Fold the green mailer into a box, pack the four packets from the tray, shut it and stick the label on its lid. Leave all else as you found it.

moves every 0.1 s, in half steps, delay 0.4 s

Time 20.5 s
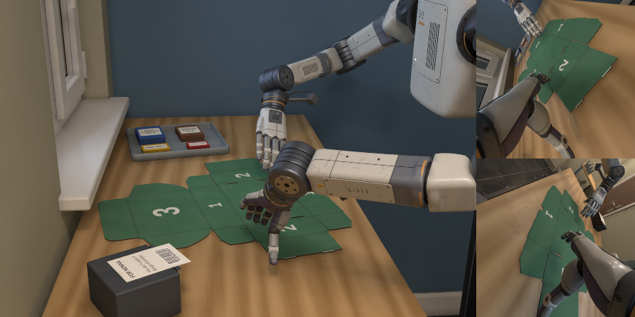C520 R520640615477597499509501400096t515464606i522629608m504631608r487630605l469625583e579586700 L513640507476597498509500400096t515536606i520373609m504370608r487369605l469375583e596582446

L517498501
R497500503
hold
L500500500
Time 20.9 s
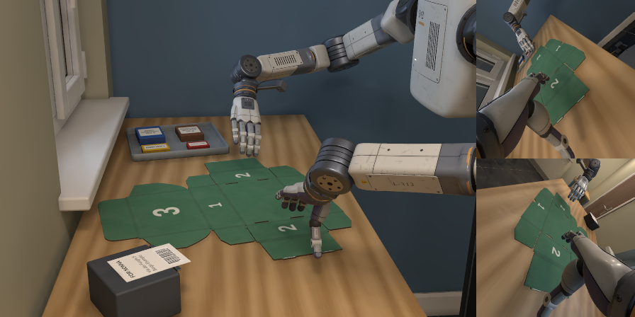C520 R505635629487598488515490402096t515464606i521629607m504631608r487630605l469625583e574585698 L533635508484598507512509401096t515536606i521370607m504370608r487369605l469375583e608572440

hold
hold
Lt500499501i500501501m500501501
Lt500495505i498506506m500520507r500509505l500501502
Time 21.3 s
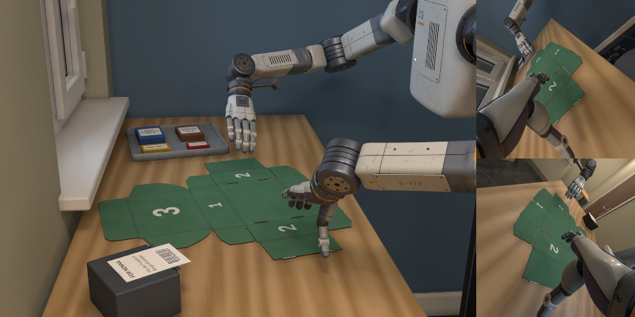C520 R503634631488598487516489402096t515464606i521629607m504631608r487630605l469625583e573585697 L535635508485599509512510401096t515536606i521370607m504370608r487369605l469375583e610571439

Lt500488511i496514512m500555502r500542510l501518515
Lt498481514i495524515m501576477r501579488l506560519
Lt499482511i496516509m502559461r502573464l509580489
Lt501488506i498510505m502527469r503540457l507560460
Lm501507487l503522462
Lt501498501i500502501m500502495l501503484
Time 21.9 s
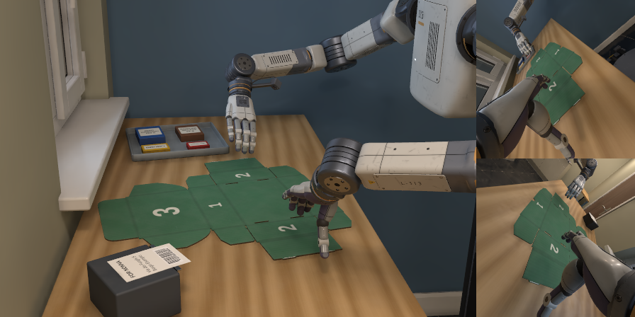C520 R503634631488598487516489402096t515464606i521629607m504631608r487630605l469625583e573585697 L535635508485599509512510401096t515531612i519376614m504397615r487386612l469380589e610571439

Lr500501495l501500494
Rt500500501i499499501m500499501
Rt501505505i498494506m500485506r500491505l500499502
Rt503511511i496486512m500442502r500456510l501482515 Lr500500499
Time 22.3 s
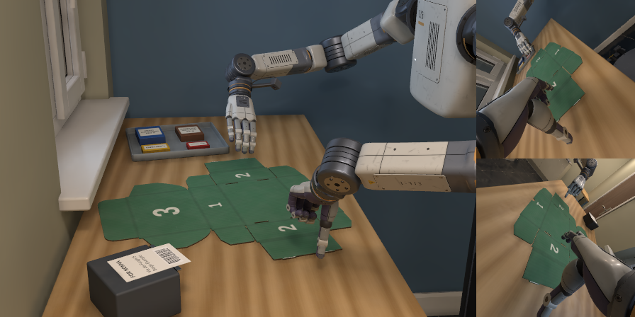C520 R503635631488598487516489402096t515464606i521629607m504631608r487630605l469625583e573585697 L535635508485599509512510401073t515513623i515394624m506455578r490459572l478461566e610571439

Rt502518513i495479514m502422478r501420487l506440519
Rt501518511i496482510m503439462r502428464l509420489
Rt501512506r504461457l507440460
Rt499506503r502490476l504476461
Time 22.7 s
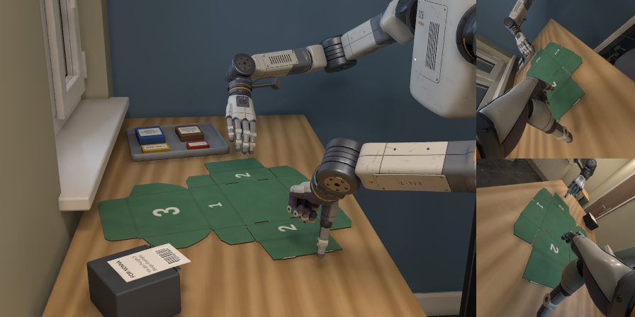C520 R503635631488598487516489402096t515465608i520628609m504626610r487628606l469625584e573585697 L535635508485599509512510401072t515512623i515395624m506456575r490460567l479461560e610571439

Rt498502501m500498494l501498483
Rr500500495l501500495
R497500501t499512502i500489502r500500496l501500497 L499500502t500489502i500511502
R490500502t499515502 L498500504
